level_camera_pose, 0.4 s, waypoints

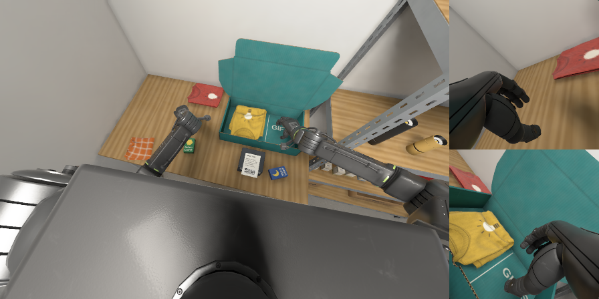R 254 590 357, -4 97 25, -16 -26 95, 51, tips 12 8 105, 18 71 105, 4 71 106, -11 71 102, -23 74 92. L -179 595 432, -11 97 23, 46 25 -85, 36, tips 12 -15 105, 18 -64 105, 3 -64 105, -11 -64 102, -23 -66 92. Base. Camera 1575, 0 91 41, 100 0 0
R563647339496597525484474595051t500500500i500500500m500500500r500500500l500500500 L455649358489597523546525415036t500500500i500500500m500500500r500500500l500500500 B500500500

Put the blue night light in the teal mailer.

R567653325496598522482478596063t500493500i500506500m500507500r500507500l500505499 L436656351484597516571522433039t500502500i500499500m500499500r500499500
